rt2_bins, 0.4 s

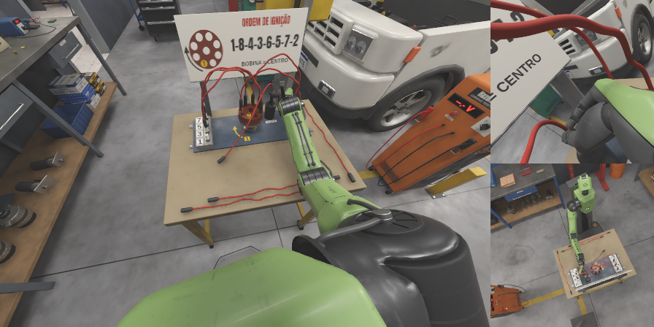R 744 -366 149, 86 32 -40, 31 -95 -9, 0, tips 17 37 123, 17 57 125, 6 44 64, -10 42 56. Base. Head -18 56. Camera 112 -21 600, 54 -17 -83, -31 -95 0

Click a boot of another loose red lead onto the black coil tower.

0 128 131 123 127 128 129 255 128 129 127 128 127 127 128 129 128 128 128 128 128 128 128 128 128
